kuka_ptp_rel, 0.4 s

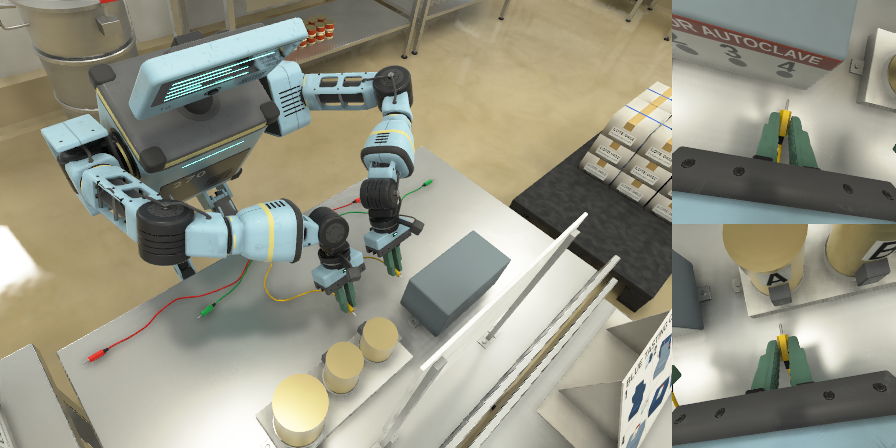R joints 135 0 -107 73 -98 70 -103, 628 50 911, 45 0 -89, -1 -100 0, 13. L joints -36 141 61 101 78 -59 67, 626 212 907, 47 0 -88, 1 -100 0, 13. Torso joints 349. Base. Camera 927 -357 1767, -44 48 -76, 66 75 9

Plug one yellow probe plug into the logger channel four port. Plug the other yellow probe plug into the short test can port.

R: PTP_REL {A1 -0.63, A2 0.47, A3 0.02, A4 -2.51, A5 0.06, A6 -0.77, A7 -3.04}
R: GRIP(0.0)
L: PTP_REL {A1 -0.79, A2 0.70, A3 0.04, A4 -4.92, A5 2.05, A6 1.15, A7 -4.50}
L: GRIP(0.0)
